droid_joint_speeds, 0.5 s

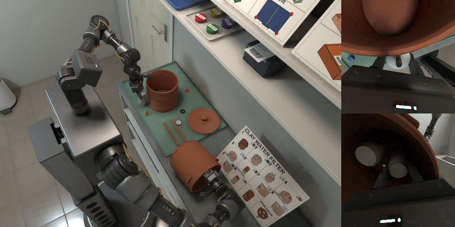R joints 36 59 -54 83 -56 61 96, 433 -287 151, -6 99 -8, -19 7 98, 51. L joints 97 52 -120 127 -58 -16 -59, 425 302 119, 14 -11 -98, -63 -78 0, 54. Torso joints 852. Base. Camera 30 -645 1317, 32 49 -81, 85 -53 1

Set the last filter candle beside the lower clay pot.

[0.00, 0.00, 0.00, 0.00, 0.00, 0.00, 0.00, 0.63, -0.12, -0.01, -0.01, -0.07, 0.08, -0.08, -0.08, 0.59, 0.000, 0.000, 0.000, 0.000]
